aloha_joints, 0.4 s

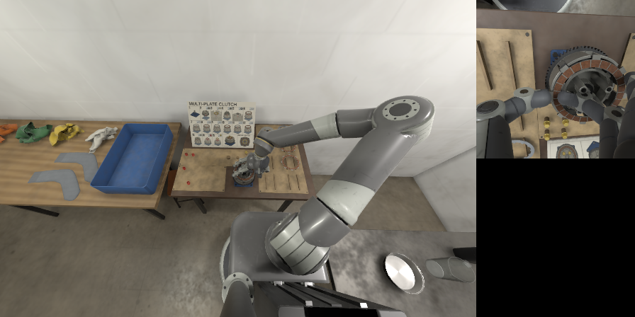R joints 49 58 65 133 -92 53 -30, 438 85 80, 1 11 -99, 3 99 11, 8, tips 0 -18 158, 30 108 170, 0 13 160, -30 107 169. Torso joints 845. Camera 10 158 875, 55 1 -84, 3 -100 0
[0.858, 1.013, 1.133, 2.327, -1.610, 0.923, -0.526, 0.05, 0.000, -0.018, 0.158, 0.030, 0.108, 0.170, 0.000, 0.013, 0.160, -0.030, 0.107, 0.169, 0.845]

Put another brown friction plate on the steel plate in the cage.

[0.859, 1.013, 1.134, 2.328, -1.611, 0.921, -0.526, 0.10, 0.000, -0.022, 0.158, 0.030, 0.108, 0.170, 0.000, 0.017, 0.160, -0.030, 0.107, 0.169, 0.845]
